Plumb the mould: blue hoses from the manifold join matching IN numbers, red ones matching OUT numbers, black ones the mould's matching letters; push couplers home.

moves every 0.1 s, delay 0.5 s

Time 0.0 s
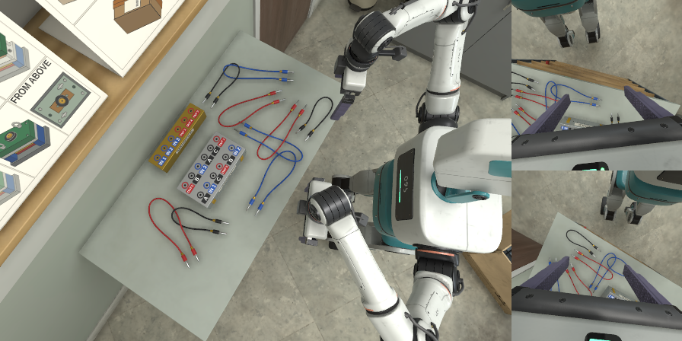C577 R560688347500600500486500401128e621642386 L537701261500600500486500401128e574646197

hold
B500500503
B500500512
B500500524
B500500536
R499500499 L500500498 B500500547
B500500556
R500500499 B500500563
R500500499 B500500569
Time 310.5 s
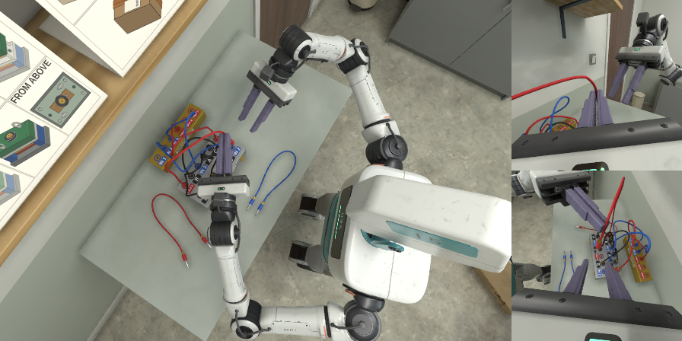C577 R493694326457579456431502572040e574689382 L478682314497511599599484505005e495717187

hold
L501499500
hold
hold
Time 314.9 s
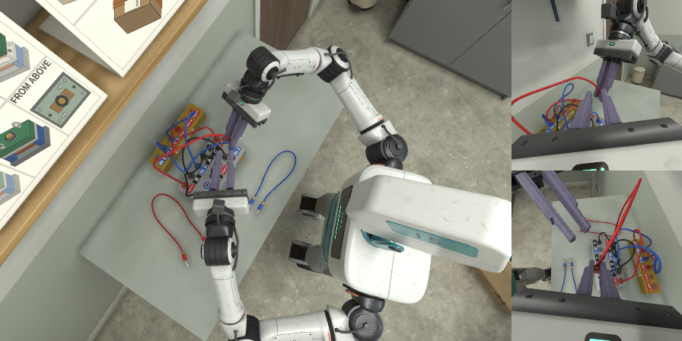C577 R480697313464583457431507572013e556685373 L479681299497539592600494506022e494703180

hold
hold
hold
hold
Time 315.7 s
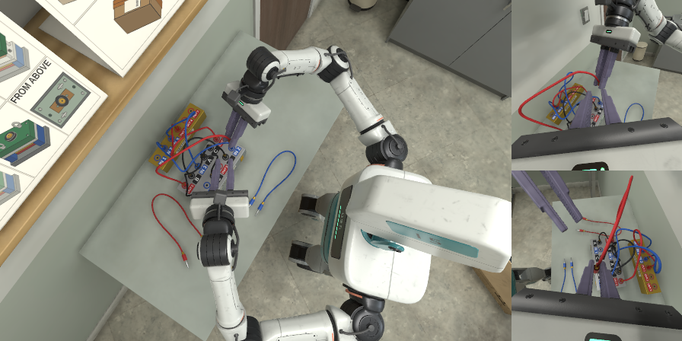C577 R480697313464583457431507572013e556685373 L479680294496557582600500505022e494690183

R483494535500509503500 L495507466497491499500
R477493543500512504500 L493509457497489499500
R472492546500513505500 L493510452497488499500
R466490545501514505500 L493511450496488498500
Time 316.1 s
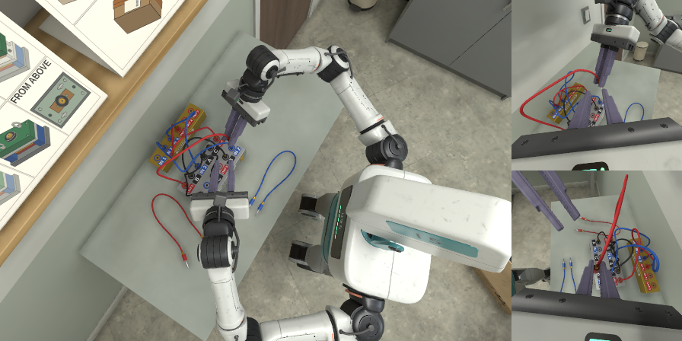C577 R479697315463583458432507573013e556685373 L479681293495558582600500506037e494691182

R461490541501515505500 L493512449496488498500
R456492535501515505500 L493511449496487498500
R452495529501515505500 L493511449496487498500
R451502523501514506500 L493511449495488499500
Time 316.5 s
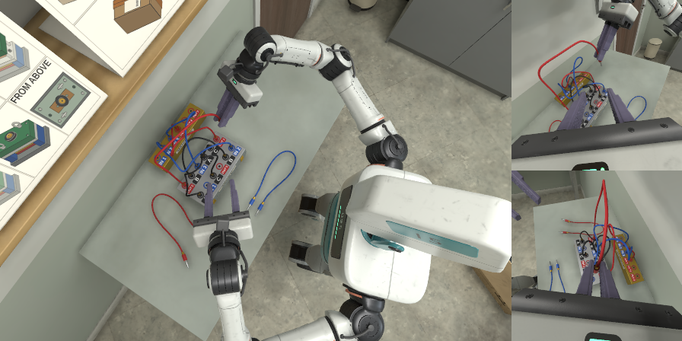C577 R470694331454581463443505582013e558685374 L477684277484561578598500521050e497692170

R451511517500513506500 L493511450495488499500
R455523513500511505500 L494510455496488498500
R461533509501509504500 L495509461497490498500
R471542505501507503500 L497506472498493499500
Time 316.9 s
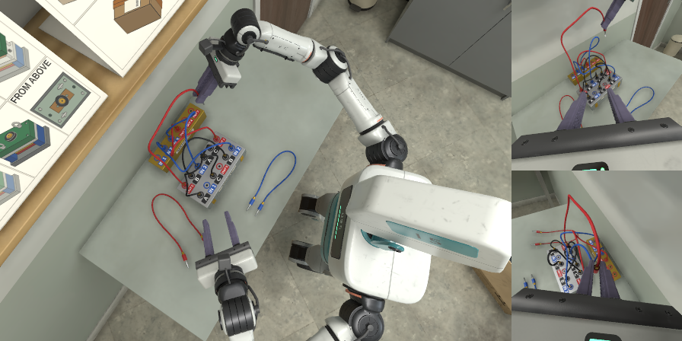C577 R453690348442578475461502592013e554682370 L474689254471565570592498540050e504694153

R481548502500505502500 L498503484498496500500
R491550501 L499501493
R497549501
R499546500e507521509 L500500500
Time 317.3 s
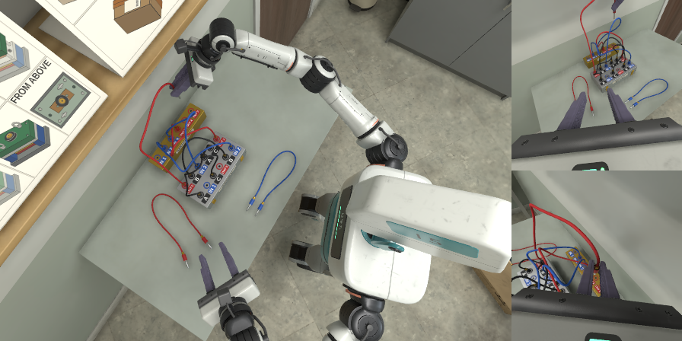C577 R433698355434574486478499598013e545682362 L471694233460569560583499556050e514695139

R500542499e506517507
R501536500
R500530500
R500521500
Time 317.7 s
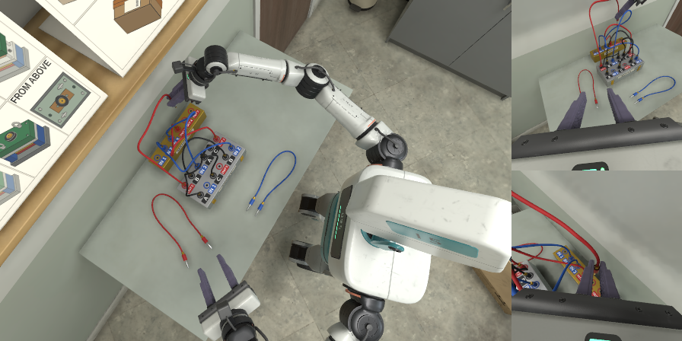C577 R426718356432572490484499599013e543692363 L470695227458571557580500560050e519696135

R501512499
R501505500
hold
hold
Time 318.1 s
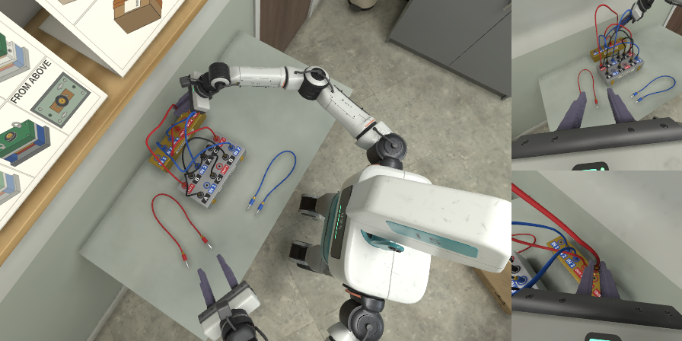C577 R426736356432572490484499599013e546701366 L471695227458571556580500560050e519696135

hold
R500505501
R501510503
R500513503
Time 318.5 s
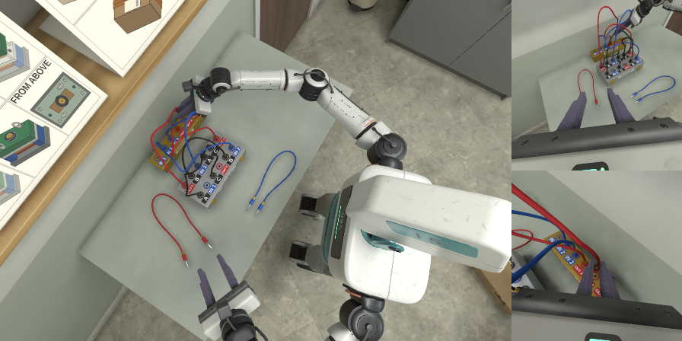C577 R426741356432572490484499599013e546703366 L471695227458571556580500560050e518696135

R499512501
R498511500
R499509500
R500506500
hold
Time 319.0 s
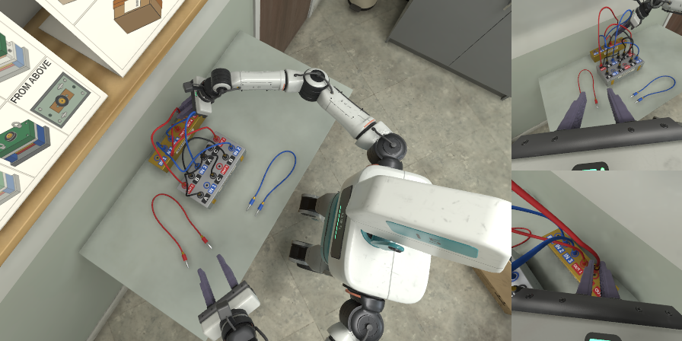C577 R426743357432572490484499599013e547704367 L471695227458571556580500560050e518696135

hold
R500509500
R501518501500500498500
R502528502500500496500
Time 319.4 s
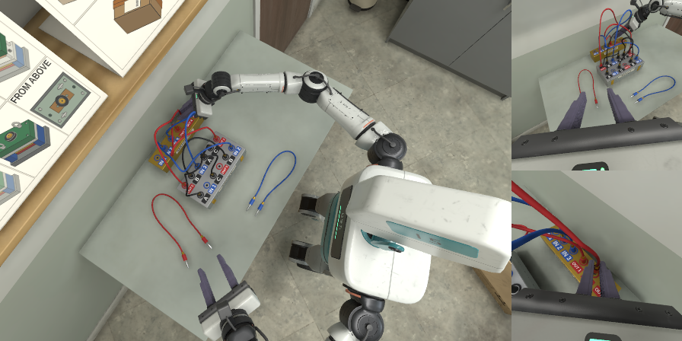C577 R426748357432572490484499599013e546707366 L471695227458571557580500560050e518696135

R503536502500500494500
R504541503501500493500
R504547504501501492500
R504541504
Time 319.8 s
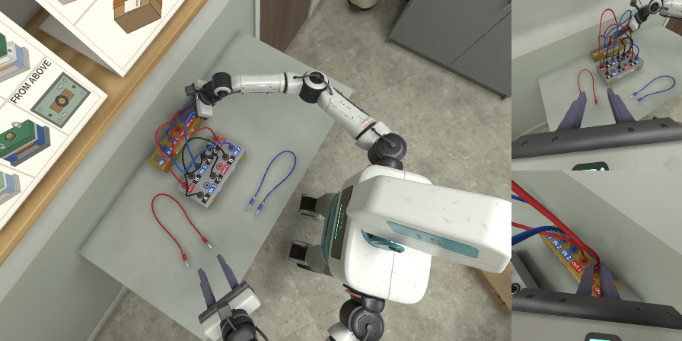C577 R426748357431572490484499599013e547707366 L471695227458571557580500560050e518696135

hold
R504538504501500492500
hold
hold
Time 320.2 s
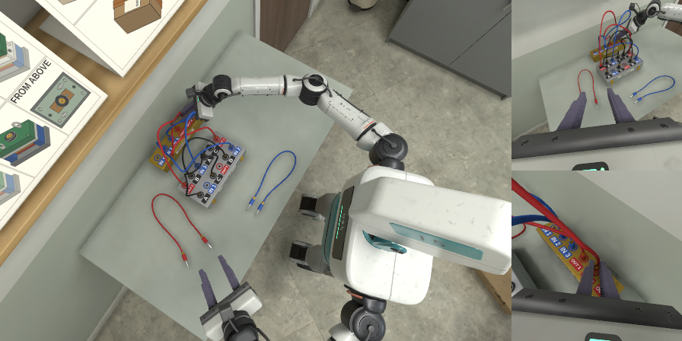C577 R426753357432572489484499599014e546709365 L471694226457570557580501560050e519696135

R502518502501500497500
R500501500500500500500
R500498500500500501500
R500497500
hold
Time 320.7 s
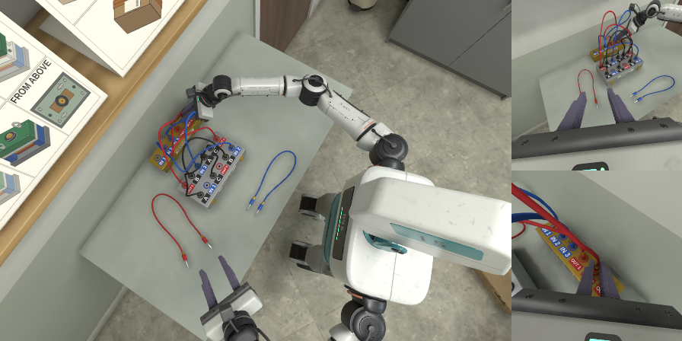C577 R426753357432572489484499599013e546709365 L472694226457570557580501560050e519696135

hold
R500497500500500500512
hold
hold
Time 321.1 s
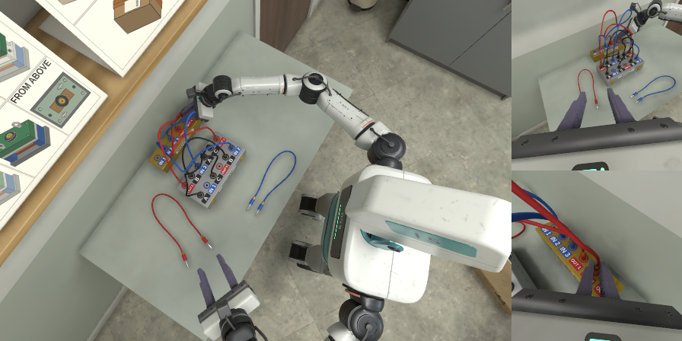C577 R426753357431572489484499599013e547709367 L470695227458571556580500560050e518696135

hold
L500501500
R503499500 L497504503499500499500
R507494500 L494509506498500498500
R513486502 L488516511496500497500
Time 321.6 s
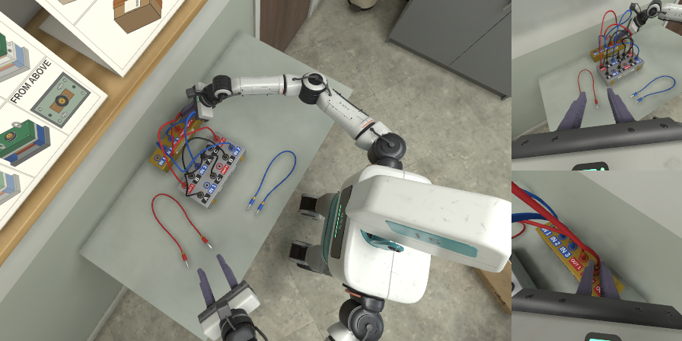C577 R426753357432572489484499599013e547709366 L470695227458571556580500560050e518696135

R519480503 L483523515494500496500
R523474504500500500500 L479529520492501495500
R526469504 L476533523491501494500
R526465503 L475533524491500494500
